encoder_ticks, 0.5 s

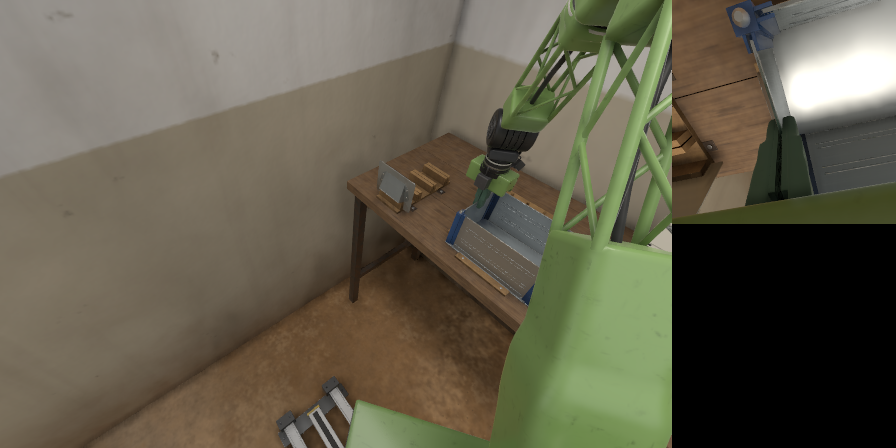R joints -1 33 117 0 29 38, 744 9 96, 0 0 -100, -61 -79 0, 1. Torso joints 605. Camera 17 217 706, 66 19 -73, 28 -96 0
2040,2427,3383,2049,2380,2483,1,605

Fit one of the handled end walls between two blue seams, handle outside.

2040,2429,3384,2050,2378,2483,24,605
